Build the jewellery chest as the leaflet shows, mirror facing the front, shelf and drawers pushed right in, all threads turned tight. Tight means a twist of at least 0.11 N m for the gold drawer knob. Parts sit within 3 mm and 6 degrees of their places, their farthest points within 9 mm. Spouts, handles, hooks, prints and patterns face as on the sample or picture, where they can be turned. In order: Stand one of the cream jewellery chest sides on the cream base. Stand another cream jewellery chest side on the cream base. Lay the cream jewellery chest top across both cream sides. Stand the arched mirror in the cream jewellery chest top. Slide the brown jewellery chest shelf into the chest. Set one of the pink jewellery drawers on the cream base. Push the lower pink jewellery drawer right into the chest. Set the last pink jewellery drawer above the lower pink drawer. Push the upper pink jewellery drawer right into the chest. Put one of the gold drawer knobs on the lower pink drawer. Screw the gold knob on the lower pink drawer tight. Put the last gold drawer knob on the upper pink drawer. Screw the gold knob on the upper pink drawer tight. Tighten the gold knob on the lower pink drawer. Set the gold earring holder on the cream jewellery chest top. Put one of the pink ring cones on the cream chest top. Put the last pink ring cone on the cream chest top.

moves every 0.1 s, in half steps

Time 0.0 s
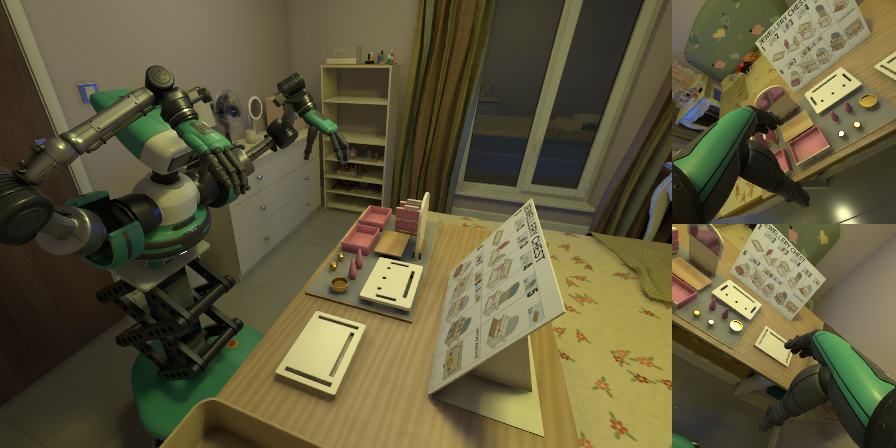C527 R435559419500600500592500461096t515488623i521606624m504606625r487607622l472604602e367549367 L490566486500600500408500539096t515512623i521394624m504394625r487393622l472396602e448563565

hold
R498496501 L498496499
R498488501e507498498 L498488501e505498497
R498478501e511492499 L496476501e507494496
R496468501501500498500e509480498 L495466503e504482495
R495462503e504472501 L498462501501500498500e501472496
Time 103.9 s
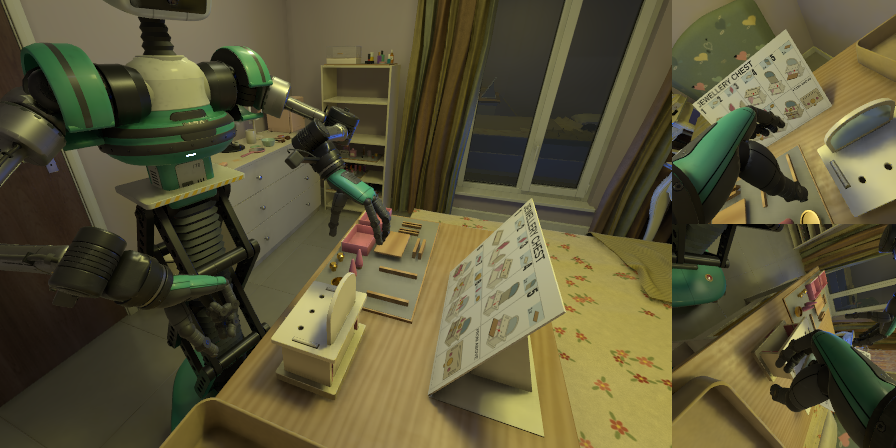C527 R452595342542588480520512597024t515527624i524566625m506566625r490540566l479539560e353555355 L509583402502599488409506541092t515507624i521400626m504399625r488399622l472400604e502545500

R487504517482464505500 L541530598508498502500e501488596
R487502517482464505500 L544532597508498502500e495482594
R486504519482466505500 L544536597508498500500
R487504517482466505500 L544532597506498500500
R486504519482466505500 L542534597506498502500
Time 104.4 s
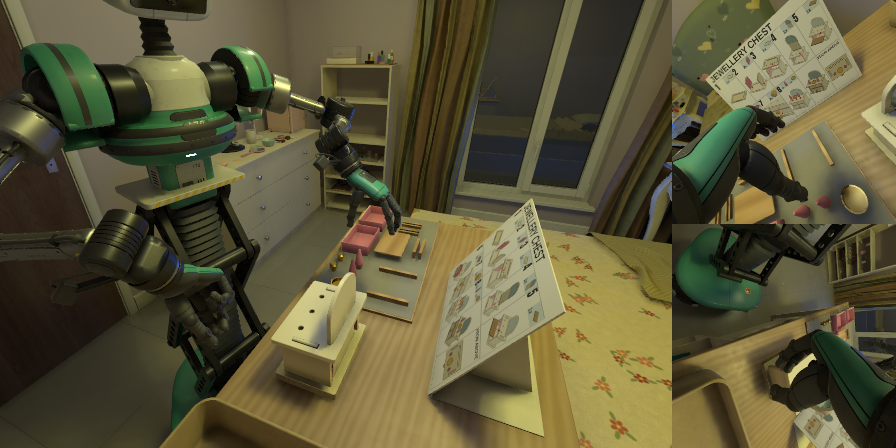C527 R449597347545587479488529595024t515527624i524566625m506566625r490540566l479539560e354553353 L520591427501600494408503540092t515507624i521400626m504399625r488399622l472400604e500541524

R487504517482466505500 L542534597506498502500
R486504519482466503500 L543534595506498500500
R487504517482466503500 L544534595506498500500
R486506519482466505500 L544536595506498502500
R488506522481470503500 L543540595504498501500
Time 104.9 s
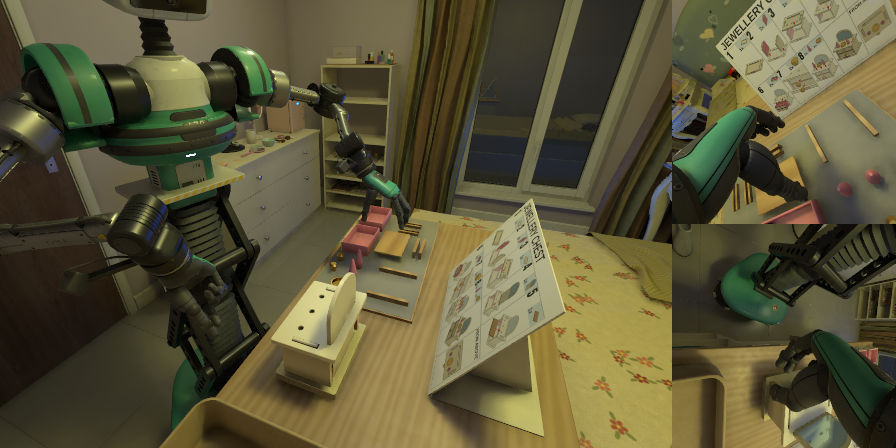C527 R446598351548585479463541583024t515527624i524566625m506566625r490540566l479539560e354552353 L530600449500600499408501539092t515507624i521400626m504399625r488399622l472400604e494532543

R487510525478476498500 L541546592
R485516531474482491500 L542552590502500499500
R482522536471488484500 L541556586
R481524540468494479500 L538560581
R483524541469496477500 L536564572500500500500
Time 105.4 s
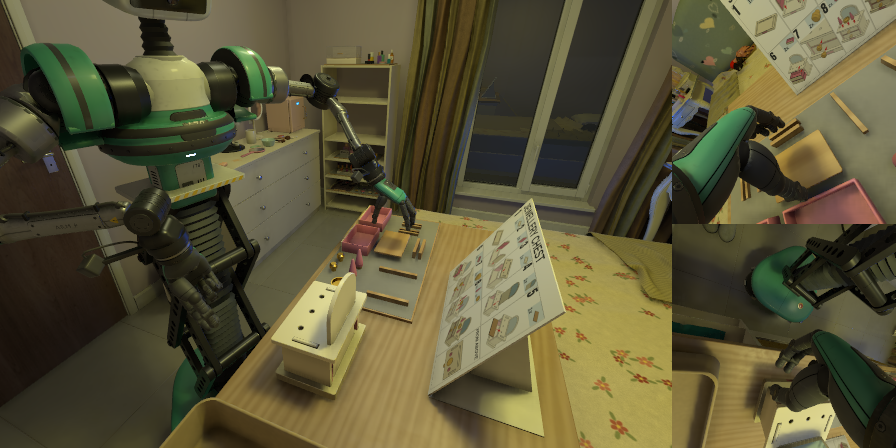C527 R442602360560572464458566562024t515527624i524566625m506566625r490540566l479539560e346550354 L541615474500600500408500538092t515507624i521400626m504399625r488399622l472400604e488526552

R483524541469496477500 L532560558
R483526541469496477500 L522550539
R483526541469496477500 L513532522
R483526541470496475500 L504514507
R483526541470496475500
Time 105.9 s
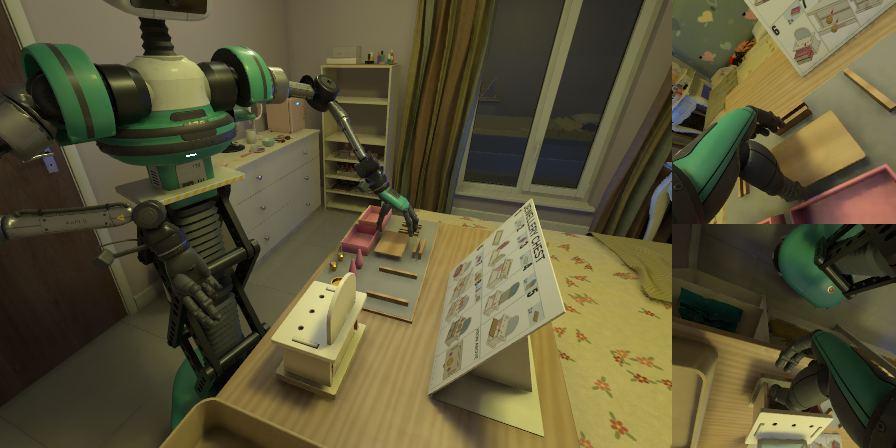C527 R438609370574546451472587540024t515527624i524566625m506566625r490540566l479539560e336550358 L545624481500600500408500538092t515507624i521400626m504399625r488399622l472400604e488527552

R483526541467496476500 L498500499
R485526539467496476500
R485526539467496476500 L500500500
R486526538467496476500
R486524536469496477500
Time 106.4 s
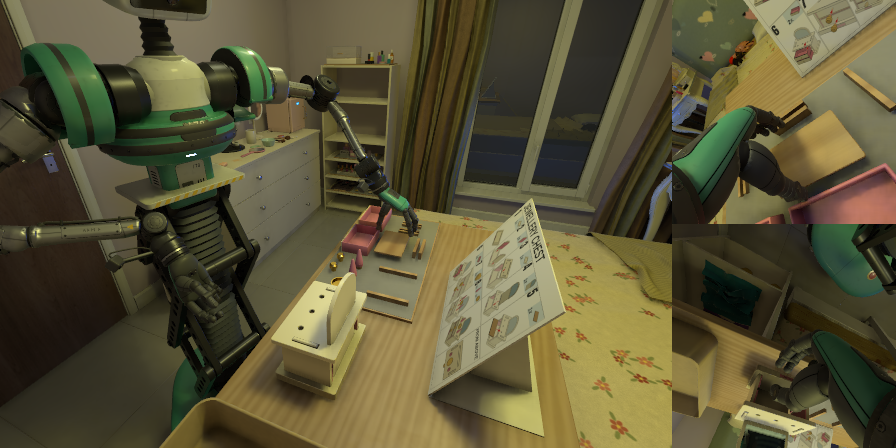C527 R435615380582515445490599513024t515527624i524566625m506566625r490540566l479539560e331558367 L545624481500600500408500538092t515507624i521400626m504399625r488399622l472400604e488527552

R487522532472496480500
R489516524479496486500
R494510515486498490500
R498504506
hold
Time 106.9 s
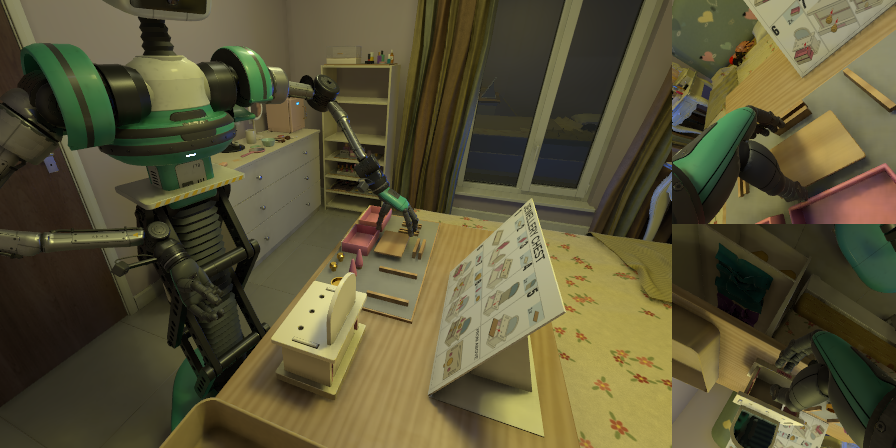C527 R433617384584500445500600500024t515527624i524566625m506566625r490540566l479539560e329563373 L545624481500600500408500538092t515507624i521400626m504399625r488399622l472400604e488527552

hold
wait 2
L501504498
L501508498
L501514496499500502500
L503520497
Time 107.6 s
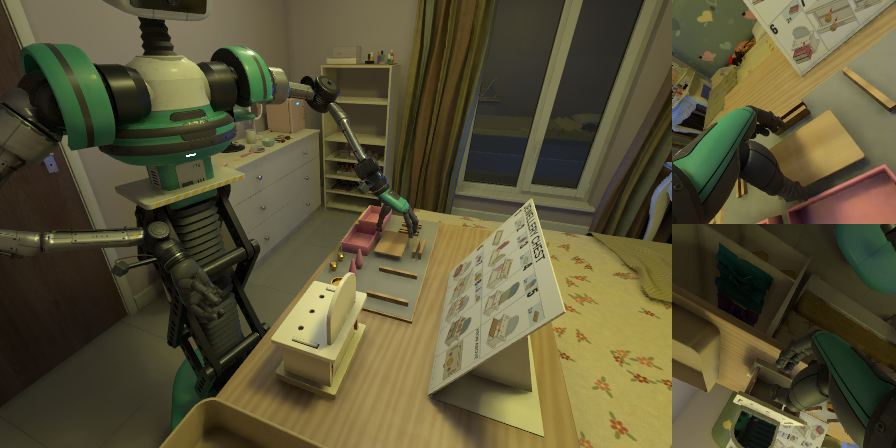C527 R433617384584500445500600500024t515527624i524566625m506566625r490540566l479539560e329563373 L545626481500600500408500538092t515507624i521400626m504399625r488399622l472400604e488528551

L501526496
L501526498
L501526498
L500524500
L500518500
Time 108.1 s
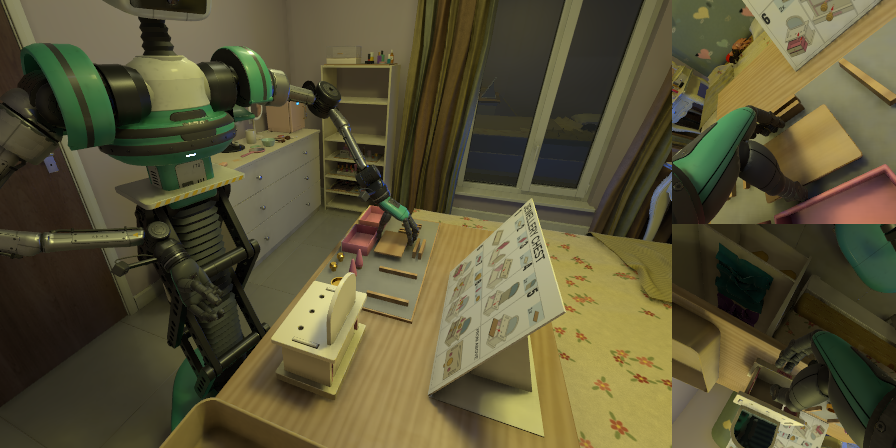C527 R433617384584500445500600500024t515527624i524566625m506566625r490540566l479539560e329563373 L546633480499600500408499538092t515507624i521400626m504399625r488399622l472400604e489533549

L500512500
hold
hold
hold
Lt500494501i500504500m500505500r500504500l501518505
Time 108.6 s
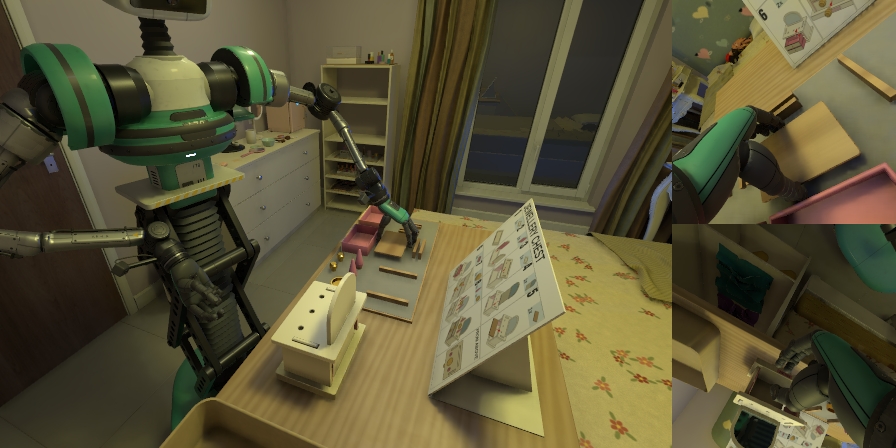C527 R433617384584500445500600500024t515527624i524566625m506566625r490540566l479539560e329563373 L546634480499600500408499538092t515507624i521400626m504400625r488399622l472401605e489534548

hold
Lt500494500m500505500r500504500
Lt500499500i500499500m499500500r500505500l500503501
Lt500494501i500502501m500502500r500505500l500489498
Lt500486502i500506501m500504500r500501500
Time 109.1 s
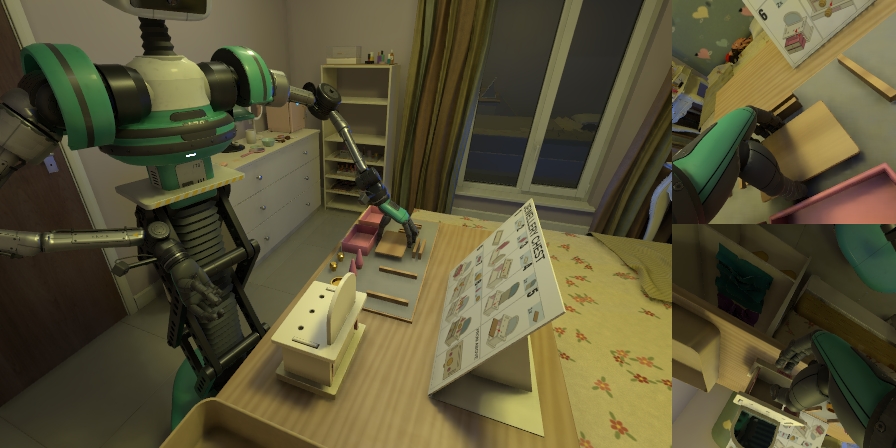C527 R433617384584500445500600500024t515527624i524566625m506566625r490540566l479539560e329563373 L546634480499600500408499538086t515504624i521403626m504403625r488404622l473414609e489534548

Lt500481502i500509501m500505500r500502500
hold
Lm500506500
Li500509501r500504500
hold
Li500508501
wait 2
L500492500
L499480502
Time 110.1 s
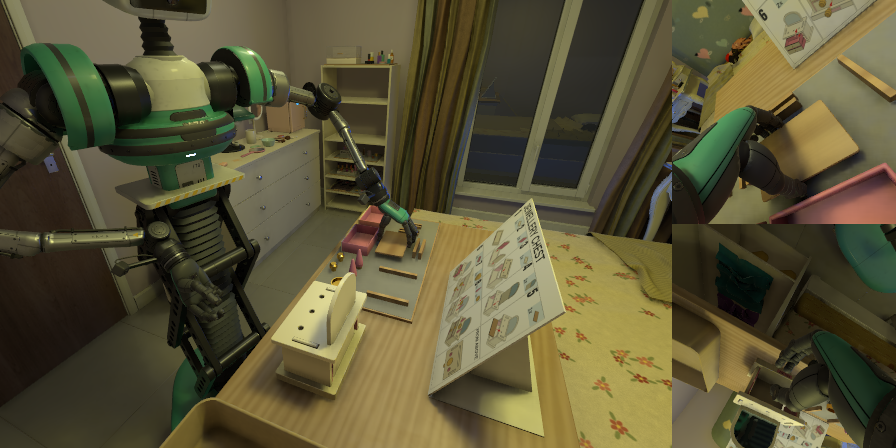C527 R433617384584500445500600500024t515527624i524566625m506566625r490540566l479539560e329563373 L546634480499600500408499538083t516502625i521404626m504404625r487404621l473406607e489533548

L495458503
L486442505
L464436505
L438442506
L412458503t498483501r501504501
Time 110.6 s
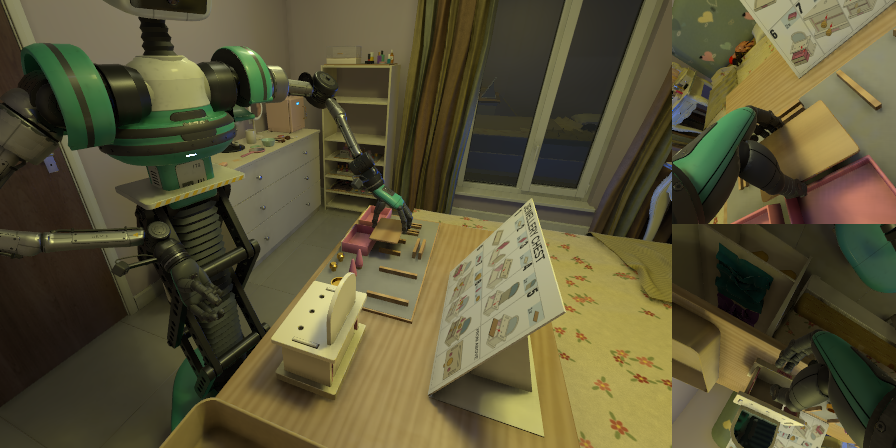C527 R433617384584500445500600500024t515527624i524566625m506566625r490540566l479539560e329563373 L539621481500600500408500538083t516502625i521404626m504404625r487404621l473406607e486523554

L395476498
L388490484
L390496470
L395500451
L400502440
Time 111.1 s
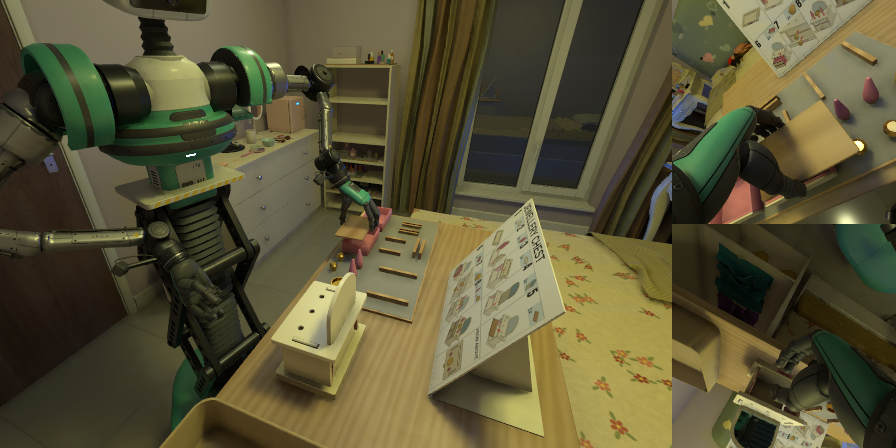C527 R433617384584500445500600500024t515527624i524566625m506566625r490540566l479539560e329563373 L514617477500600500408500538083t515502625i521404626m504404625r488404622l473406607e484520556

L410504426e524568465
L417504417e528582450
L423502409500502500500t500483501r500503500e528590435
R500500500 L423504409
R503502505 L423504409
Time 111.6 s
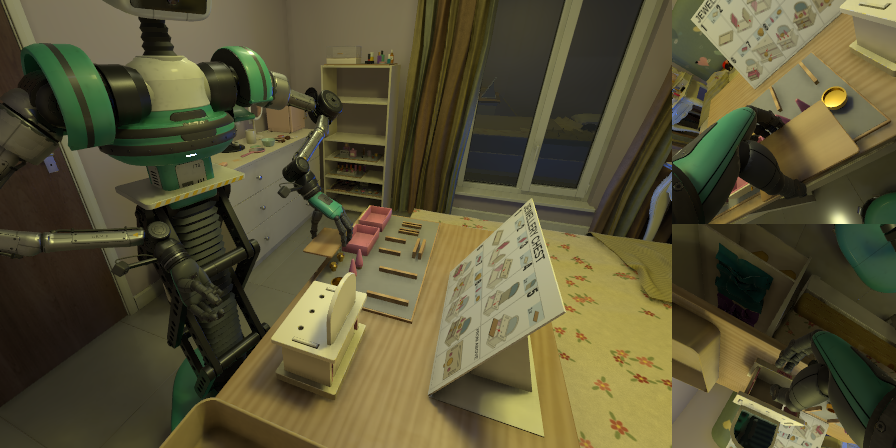C527 R433617384584500445500600500024t515527624i524566625m506566625r490540566l479539560e329563373 L490618455500600500408500539083t515502625i521404626m504404625r488404622l473406607e490541543

R507508512 L423504409
R513512520 L426504407
R518516526500498500500 L428504406e490580392
R521520531 L436508402e486568386
R521520531 L447510396e478556384
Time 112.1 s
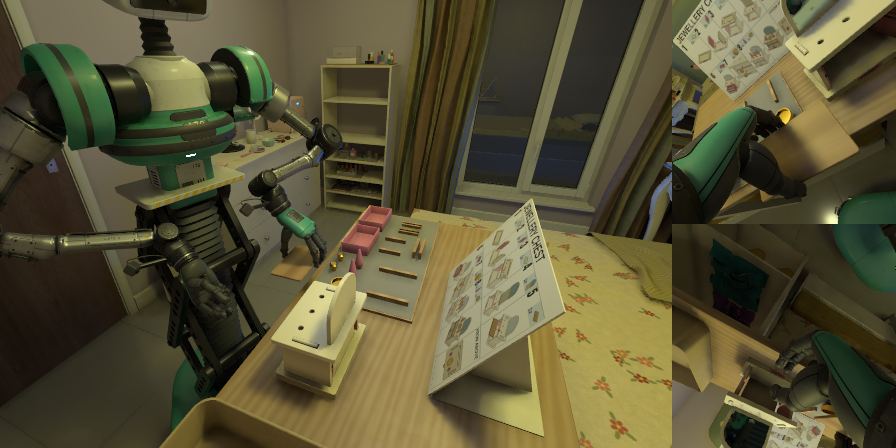C527 R436621389584500446500600499024t515527624i524566625m506566625r490540566l479539560e332569377 L472619431500600500408500539083t515502625i521404626m504404625r488404622l473406607e489563516

R516516523 L455512392e471546386
R512510516 L462514390e466536389
R506506510 L463514392e463526394
L465512399e460516404
L468508412e463508417
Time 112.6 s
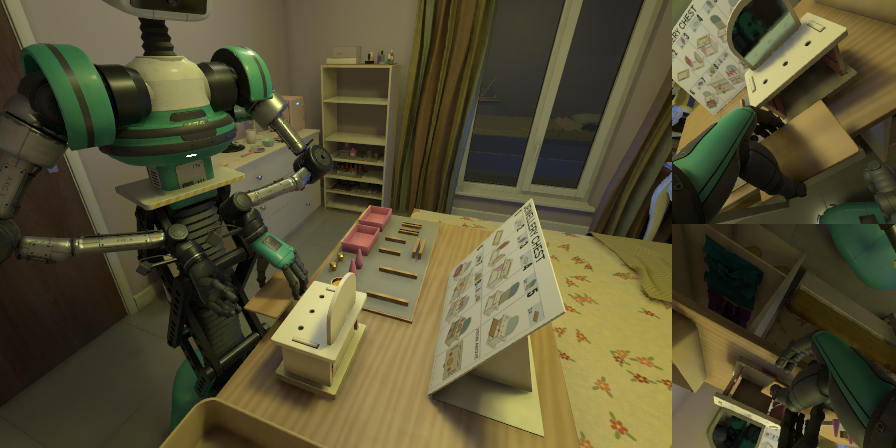C527 R439623393584500446500600499024t515527624i524566625m506566625r490540566l479539560e334572381 L462623403500600501408499539083t515502625i521404626m504404625r488404622l473406607e480572489

L472508428
L481506449
L488502468
L494500486
L497498495
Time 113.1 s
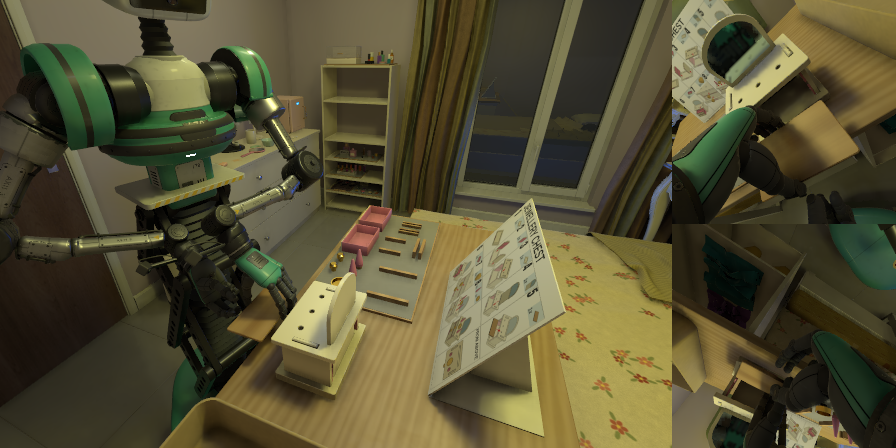C527 R439623393584500446500600500024t515527624i524566625m506566625r490540566l479539560e334572381 L457624391500600500408500539083t515502625i521404626m504404625r488404622l473406607e474573477

hold
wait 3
L502502501
hold
hold
Lt501484501r500504501
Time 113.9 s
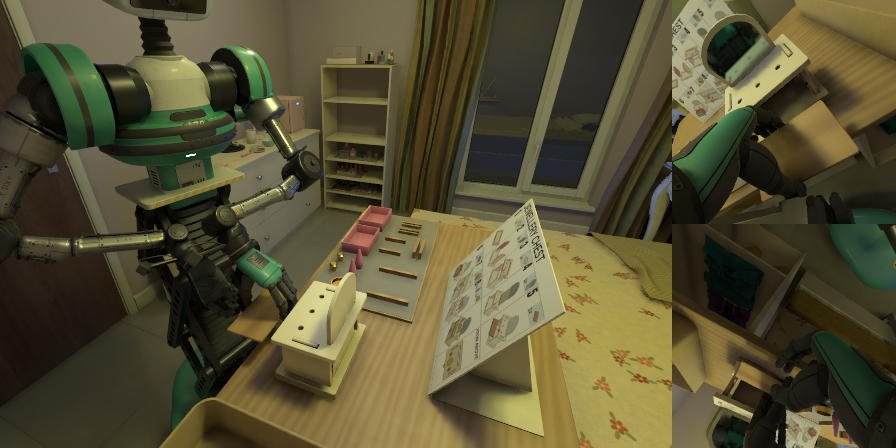C527 R439623393584500446500600500024t515527624i524566625m506566625r490540566l479539560e334572381 L458624391500600500408500539083t515502625i521404626m504404625r488404622l473406607e474573478

hold
hold
R502502499
R507504496502500499500
R512506493
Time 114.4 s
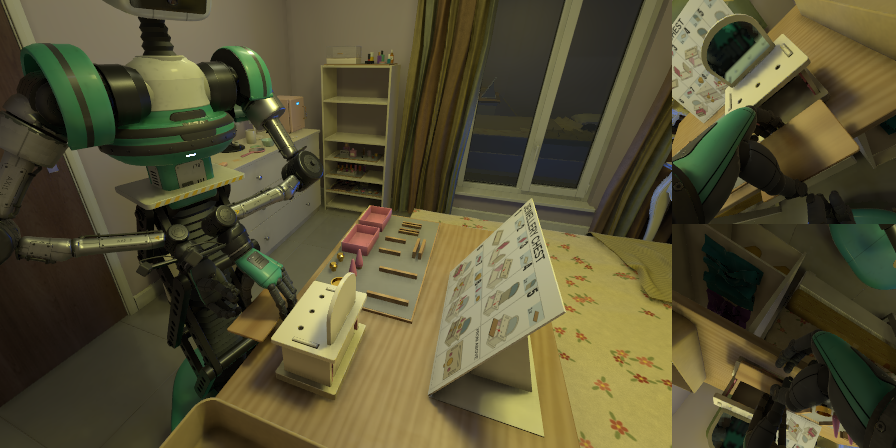C527 R440624393584500446500600500024t515527624i524566625m506566625r490540566l479539560e335572381 L458624391500600500408500539083t516502625i521404626m504404625r487404622l473406607e474573478

R517508490501500498500
R522508489501498498500
R522508487 Lt498484501r501502500
R520506487501500498500
R519502491
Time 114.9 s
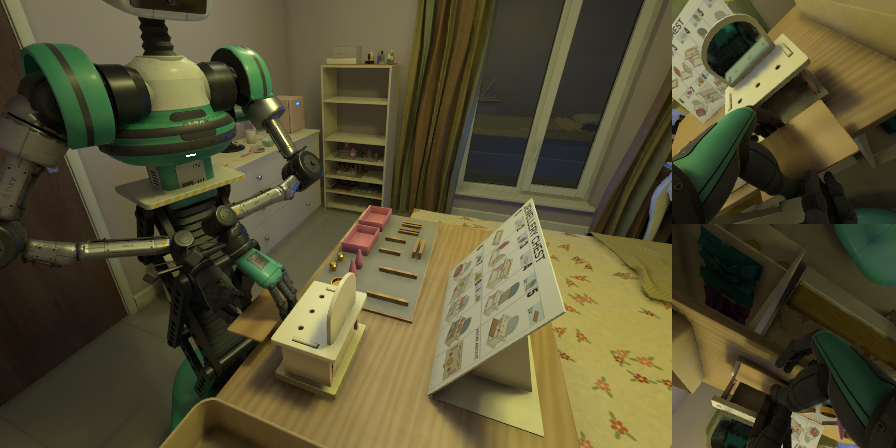C527 R445626390584499446502600501024t515527624i524566625m506566625r490540566l479539560e338574380 L458624391500600500408500539083t516502625i521404626m504404625r488404622l473406607e474573478

R515500492
R510498494
hold
hold
hold
Rt500505500i500495500m500495500
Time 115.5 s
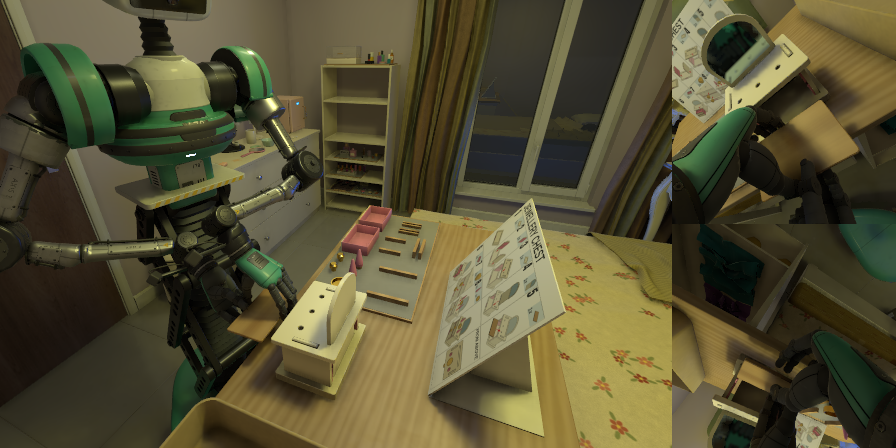C527 R447626389584499446502600501024t515527624i524566625m506566625r490540566l479539560e339574380 L458624391500600500408500539083t515502625i521404626m504404625r488404622l473406607e474573478

hold
R500500500t500505500i500495500m500495500
Rt500504500i500495500m500495500
Rt500504500i500495500m500495500
Rt500504500i500495500m500495500
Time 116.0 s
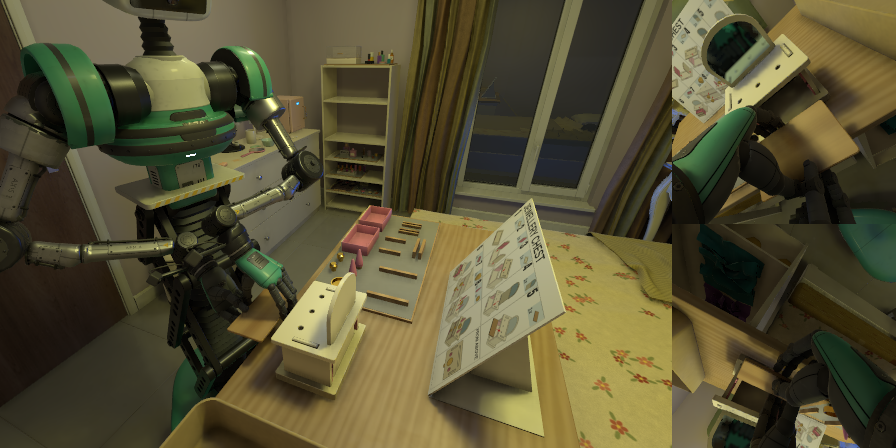C527 R447626389584499446502600501008t515535624i524558625m506557625r490540566l479539560e339574380 L458624391500600500408500539083t515502625i521404626m504404625r488404622l473406607e474573478

Rt500505500i500495500m500495500
Rt499505500i500495500m500495500
Rt500501500i500496500m500499500
Rt501516494i498493497m499493496r500500498l500500499
Rt504531485i496487493m499487492r500500497l500500497
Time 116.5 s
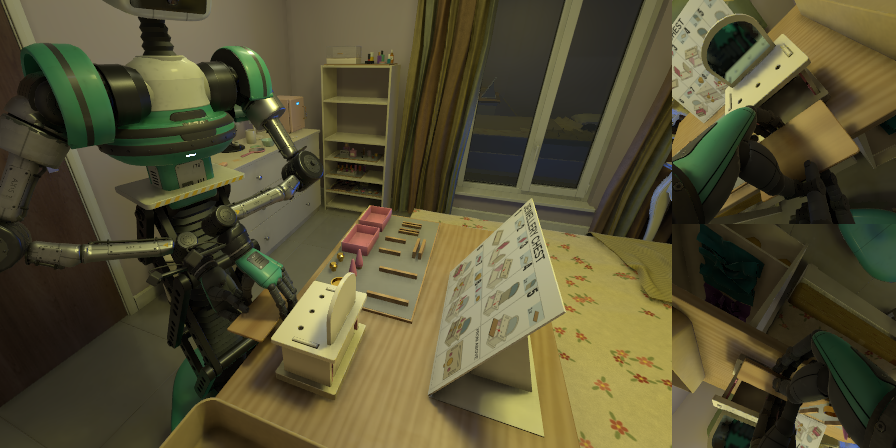C527 R447626389584499446502600501001t515538625i524554626m506554625r490540565l479539559e339574380 L458624391500600500408500539083t515502625i521404626m504404625r488404622l473406607e474573478

Rt506540476i495481489m499482488r500500497
Rt506538478r500500497l501500497
Rt505538478i496479490m498481489r500500497 Lt501484501i499508501r499503500
Ri495480490r500500497l501501498
Rr500500497l500500498
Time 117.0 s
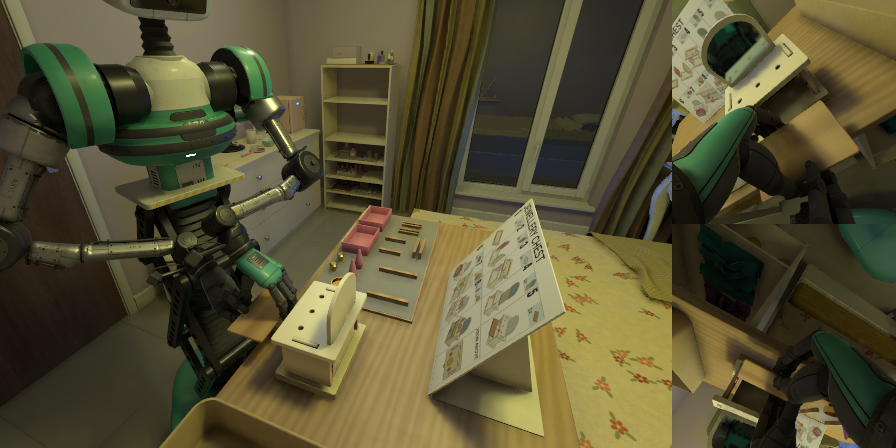C527 R447626389584499446502600501000t515539624i524554625m507554625r490540561l479539555e339574380 L458624391500600500408500539083t515502625i520404626m504404625r487404622l473406607e474573478

Li500508501r500504501
Rr500501497l500500498
hold
Rl501499501
Lt500484501r501502500
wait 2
